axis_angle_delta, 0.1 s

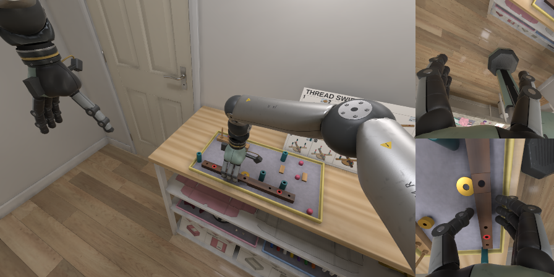R 637 -35 38, 0 0 -100, -93 36 0, 40, tips 0 -29 144, 23 28 146, 0 28 146, -23 27 146. L 470 368 354, 0 0 -100, 0 -100 0, 126, tips 0 76 145, 23 -74 147, 0 -74 147, -23 -74 147. Base. Camera 140 12 615, 77 9 -64, 12 -99 0

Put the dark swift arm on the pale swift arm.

right position: 0.0 0.0 -0.9; rotation: 0.58 -0.78 0.24 0.1; gripper: 3.4; thumb: 0.0 0.6 -0.1; index: 0.0 -0.3 0.0; middle: 0.0 -0.4 0.0; ring: 0.0 -0.4 0.0
left position: 0.0 0.0 0.0
base: 0.0 0.0 0.0
